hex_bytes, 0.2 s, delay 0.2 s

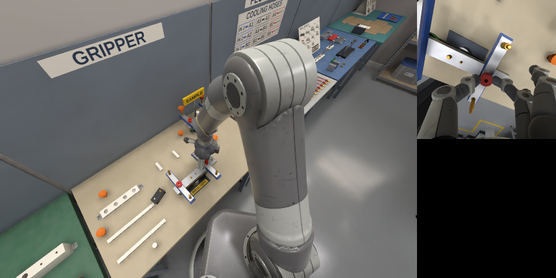R -15 744 411, 0 100 0, 39 0 92, 22, tips 0 -24 176, 30 98 175, 0 21 177, -30 96 176. Base. Camera 1725, 0 80 59, 100 0 0

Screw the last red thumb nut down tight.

7F37F880280E800D51F49800800800800800800800800800800800800800800800
